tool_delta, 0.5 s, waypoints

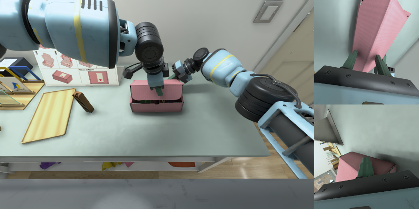R 54 444 486, -74 67 -3, 67 74 2, 0. L 9 342 351, 16 95 25, -7 -25 97, 53. Base. Head 0 53. Camera 1286, 0 80 60, 100 0 0

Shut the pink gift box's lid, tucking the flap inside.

R501500500500500500501 L504492522457506503486 B500500500
